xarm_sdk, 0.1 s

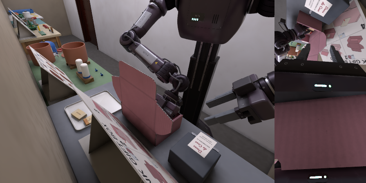R 527 -23 35, 71 -21 -67, 27 96 -1, 79. L 561 170 237, 14 -68 -72, 98 21 -1, 60. Base. Camera 900 181 510, -65 -49 -59, -59 81 -2
right.set_servo_cartesian([526.7, -23.2, 34.6, -179.4, 48.0, 164.8])
right.set_gripper_position(610)
left.set_servo_cartesian([560.6, 170.3, 237.2, -179.6, 44.1, 102.5])
left.set_gripper_position(463)
base.move(0.0, 0.0, 0.0)

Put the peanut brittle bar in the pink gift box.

right.set_servo_cartesian([523.8, -22.5, 54.8, -179.4, 48.0, 164.8])
left.set_servo_cartesian([560.5, 170.2, 237.3, -179.6, 44.0, 102.5])
